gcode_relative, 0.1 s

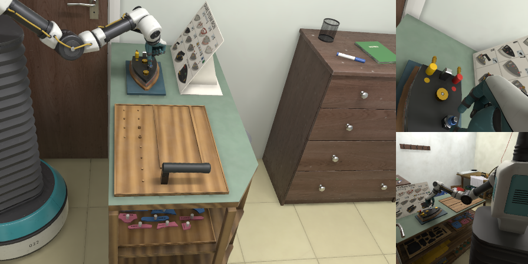R 615 -283 100, 0 1 -100, 79 61 1, 10, tips 15 29 125, 15 65 126, 6 43 74, -10 40 66, -21 39 59. Base. Camera -380 -1543 979, 58 54 -61, 74 -66 13

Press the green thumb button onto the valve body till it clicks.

G91 G1 X0.4 Y0.1 Z6.1 A0.0 B0.0 C0.0 S10.4
